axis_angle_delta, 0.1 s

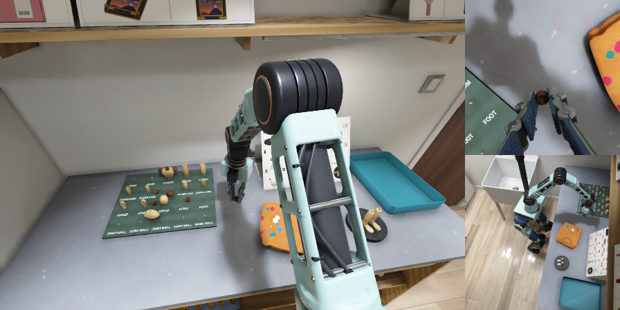R 521 151 869, 0 1 -100, -34 -94 -1, 19. Base. Head 3 39. Camera 5 139 1493, 78 4 -63, 5 -100 0

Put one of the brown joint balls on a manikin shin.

position: -0.1 -5.4 0.7; rotation: 0.00 0.07 -1.00 3.0; gripper: 0.0
base: 0.0 0.0 0.0
head: 0.1 0.0
